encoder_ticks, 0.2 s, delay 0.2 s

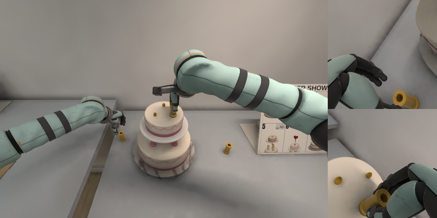R joints 97 42 -60 94 89 -101 100, 608 -32 255, 1 8 -100, 100 5 2, 16, tips 12 22 105, 18 52 106, 3 48 105. L joints 76 53 -63 78 76 -61 49, 679 198 84, 0 0 -100, -97 25 0, 44, tips 13 -11 105, 17 -67 106, 4 -68 105. Torso joints 162. Base. Head 0 25. Camera 211 1 566, 78 0 -62, 0 -100 0
3147,2531,1366,3122,3057,899,3190,16,12,22,105,18,52,106,3,48,105,2915,2646,1331,2936,2917,1359,2611,44,13,-11,105,17,-67,106,4,-68,105,162,0,0,2048,2049,2333

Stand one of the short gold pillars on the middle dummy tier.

3147,2531,1365,3123,3056,900,3192,34,12,12,105,18,64,106,3,62,106,2916,2647,1331,2937,2916,1358,2612,44,13,-11,105,17,-67,106,4,-68,105,162,0,0,2048,2049,2333
